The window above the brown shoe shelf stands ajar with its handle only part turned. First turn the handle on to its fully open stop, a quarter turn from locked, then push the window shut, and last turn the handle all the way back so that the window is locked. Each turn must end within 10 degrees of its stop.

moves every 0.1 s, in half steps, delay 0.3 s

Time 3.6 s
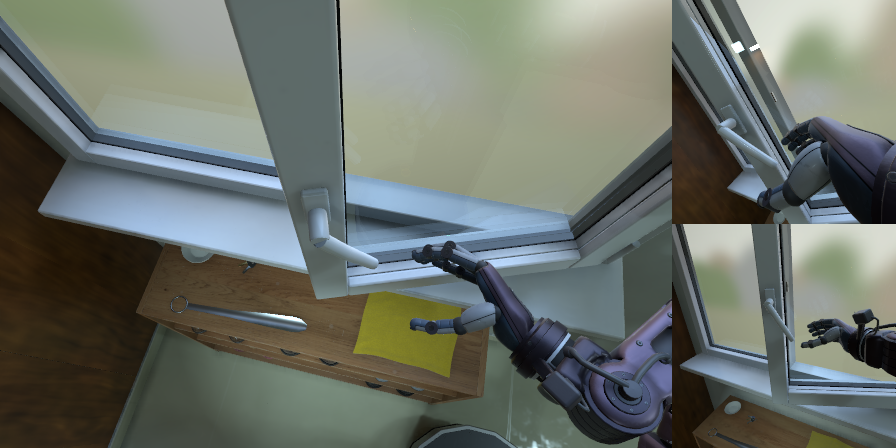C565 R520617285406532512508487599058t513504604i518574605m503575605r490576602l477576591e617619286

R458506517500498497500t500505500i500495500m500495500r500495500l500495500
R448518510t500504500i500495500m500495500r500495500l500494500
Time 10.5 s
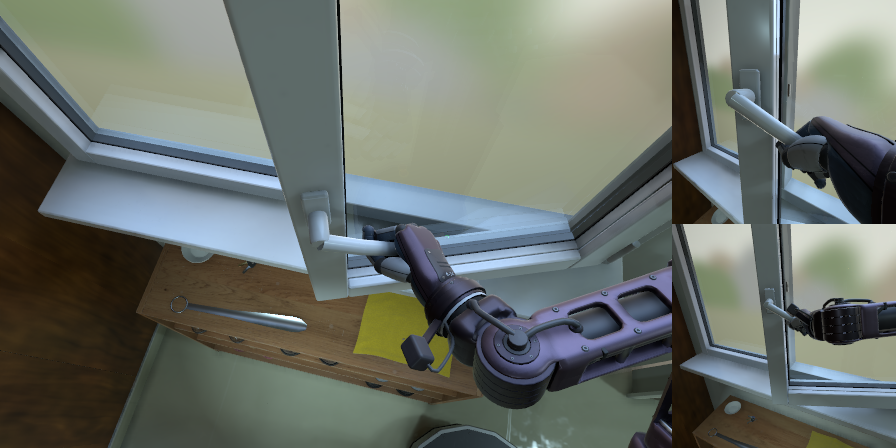C565 R506621295434571526503467594000t528565579i517529567m505534554r491533548l484527561e604603275

R535440493512502476500t500508488i499500492r502498503
R531440491512502476500t500510486r502498504
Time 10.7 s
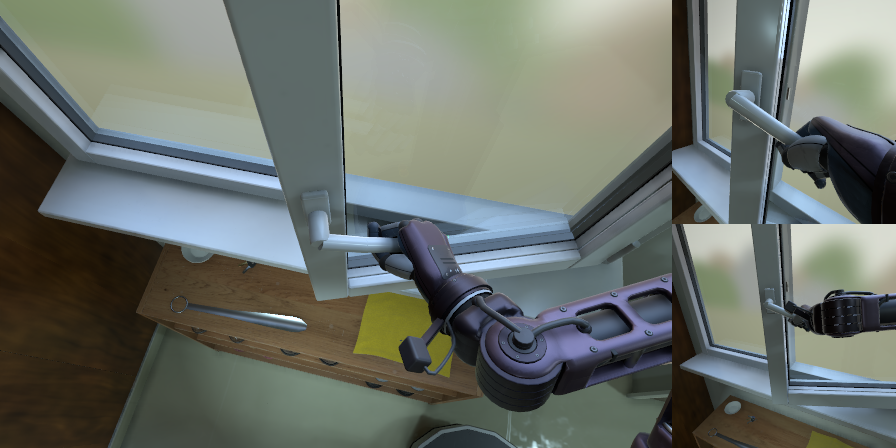C565 R508619296442576530499463593000t528565579i517529567m505534553r491533548l484527561e604601272

R525442488512500479500t499511485m499502500r502498502l501500500
R521444487510498484500t498513483r501500498
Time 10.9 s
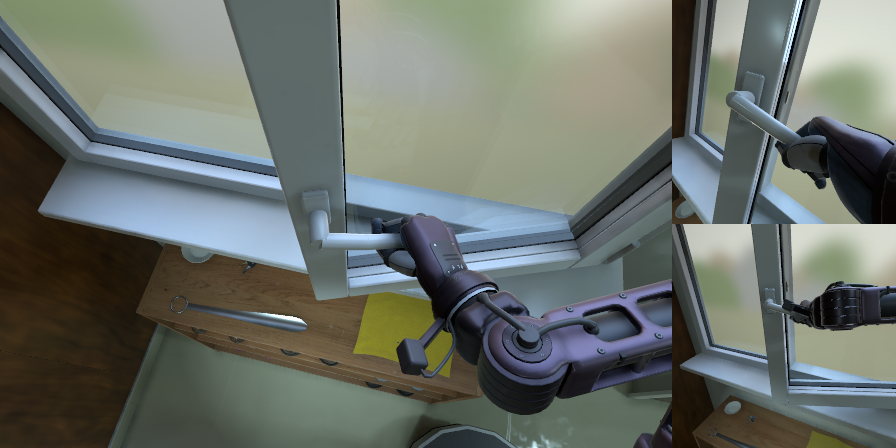C565 R510617297450580534496459591000t530564580i516529566m505533554r492531550l483527561e603599270

R521430484507498490500t496514481m499503499r499501495
R520434483506500494500
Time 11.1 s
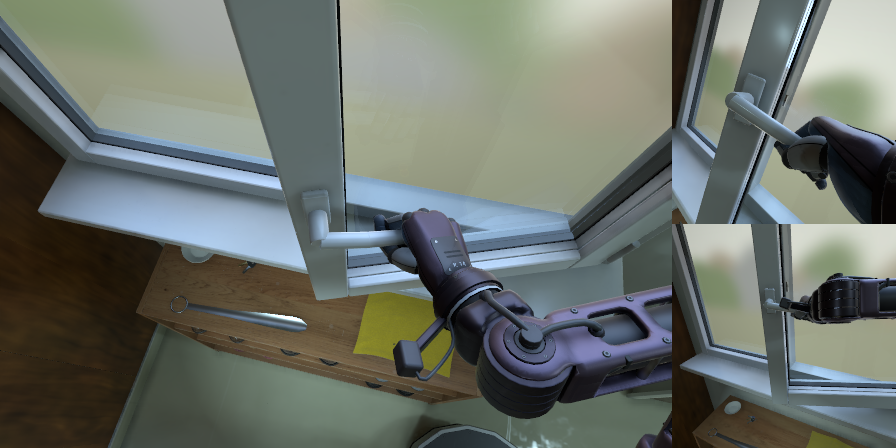C565 R511615297459583537492456589000t530564580i516529566m505533554r493530553l483527561e601597267

R514456486501500501500t498508490m501501500r498501498
R506486491497500511500t498510487m502501501r498500498
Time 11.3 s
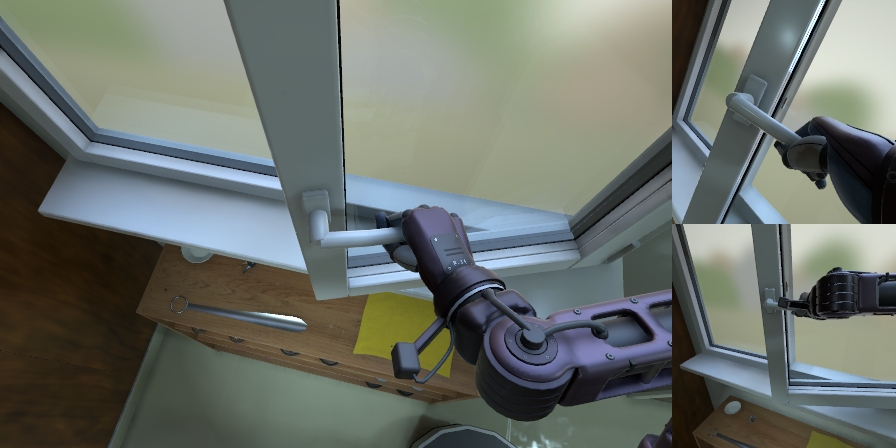C565 R512612297464584539489454588000t530563580i516529566m504533554r493531551l484527561e600596266

R503496491495500514500t498512485
R503498491t497514482m501502501
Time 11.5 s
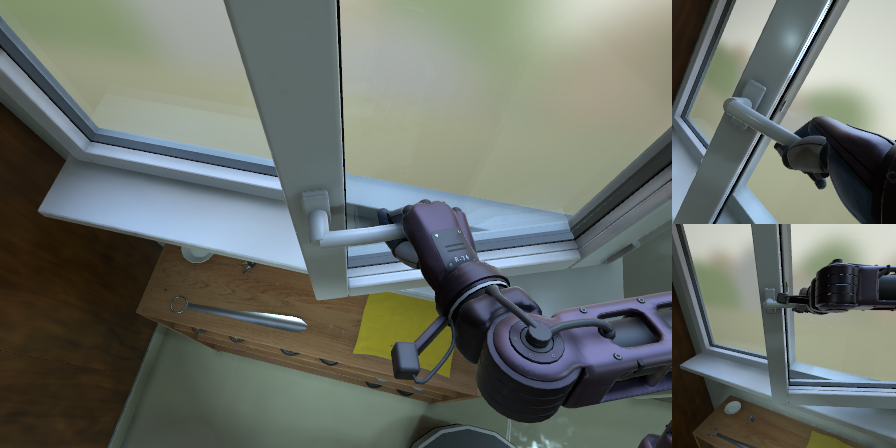C565 R513611298465584541488453587000t529563581i516529566m504533553r492532550l484527561e600596265

Rt496516480m500503501r500499498
Rt494516478m499503500r502498498
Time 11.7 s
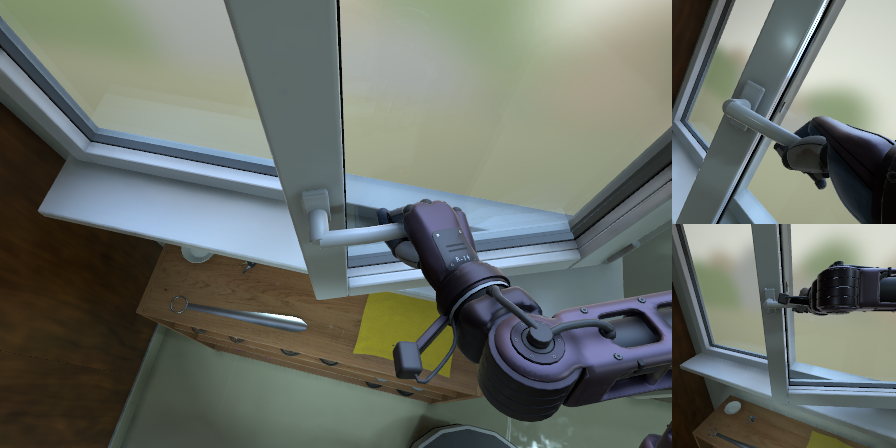C565 R512612298461583540489453587000t529563581i516529566m505533554r491532549l483527561e600596266

hold
R503494497
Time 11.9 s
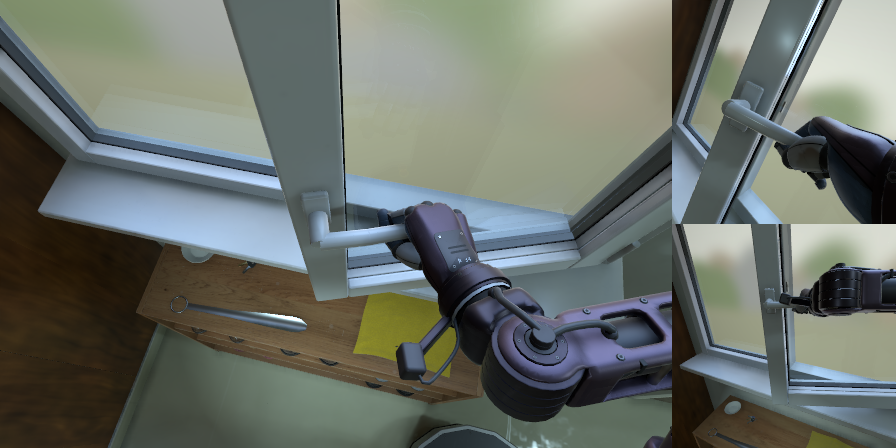C565 R512612297460583539489453588000t529564580i516529565m506534554r490532549l483527561e600597267

R502492510499506501500
R499492524500510500500
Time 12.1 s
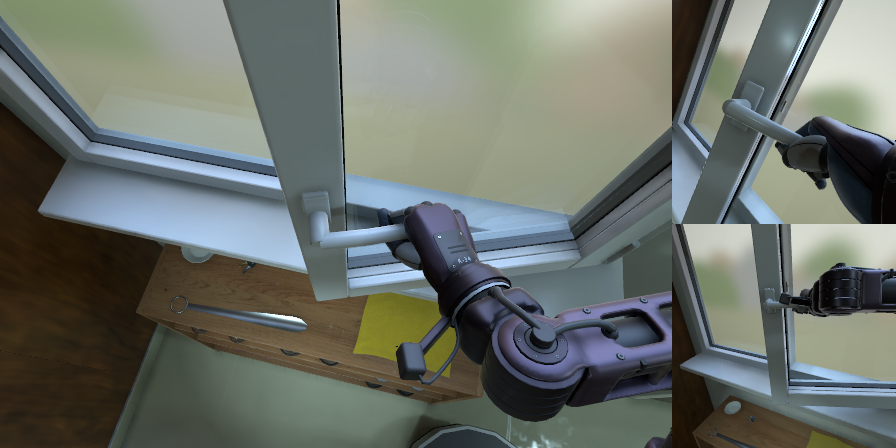C565 R512612297460583539489454588000t529565580i516529565m505534554r492531549l483527561e600597267

R496492544500516500500t500507490m499499499r499501500
R495490557499520501500t501507489m499498499
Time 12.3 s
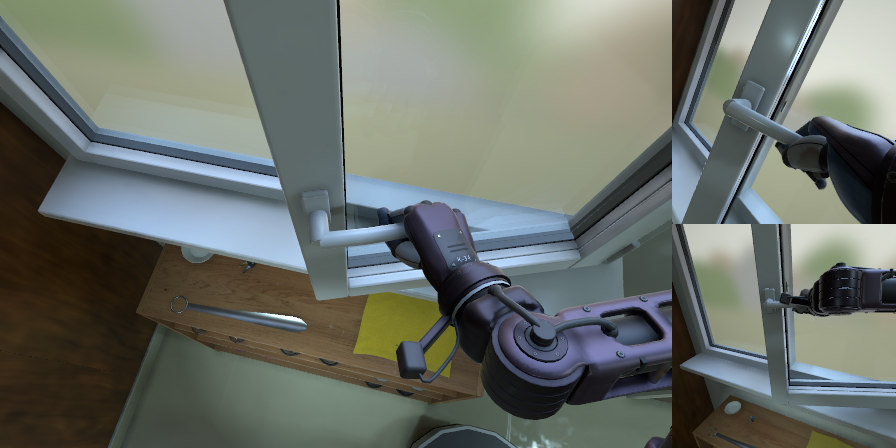C565 R512612298461583539489454588000t528565580i516529565m505534554r492531549l483527561e599597267

R496490561499520501500m499498499r498501500
R495502562499520501500t499510487m500499500r499500499
